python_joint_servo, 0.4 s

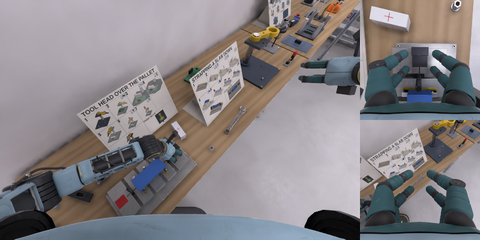R joints -28 71 41 127 66 -62 112, 499 -391 1268, 76 7 -64, 9 -100 0, 24, tips 19 -20 131, 19 20 131, -19 20 131, -19 -20 131. L joints 23 31 -68 98 24 -54 109, 405 32 890, 32 -32 -89, -71 -70 0, 44, tips 19 30 131, 19 -30 131, -19 -30 131, -19 29 131. Torso joints 901. Base. Head 0 57. Camera 123 -2 1588, 54 0 -84, 0 -100 0
right.servo_j([-0.492, 1.235, 0.715, 2.223, 1.146, -1.080, 1.947])
right.gripper.move(0.024)
right.move_thumb(0.019, -0.020, 0.131)
right.move_index(0.019, 0.020, 0.131)
right.move_middle(-0.019, 0.020, 0.131)
right.move_ring(-0.019, -0.020, 0.131)
left.servo_j([0.398, 0.538, -1.188, 1.714, 0.419, -0.946, 1.911])
left.gripper.move(0.044)
left.move_thumb(0.019, 0.030, 0.131)
left.move_index(0.019, -0.030, 0.131)
left.move_middle(-0.019, -0.030, 0.131)
left.move_ring(-0.019, 0.029, 0.131)
torso.move(0.901)
base.move(0.000, 0.000, 0.000)
head.move(-0.001, 0.999)

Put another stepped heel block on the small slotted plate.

right.servo_j([-0.490, 1.237, 0.718, 2.223, 1.149, -1.083, 1.948])
right.move_ring(-0.019, -0.021, 0.131)
left.servo_j([0.331, 0.780, -1.110, 2.050, 0.367, -1.000, 2.062])
left.gripper.move(0.048)
left.move_thumb(0.019, 0.032, 0.131)
left.move_index(0.019, -0.033, 0.131)
left.move_middle(-0.019, -0.032, 0.131)
left.move_ring(-0.019, 0.032, 0.131)
torso.move(0.900)
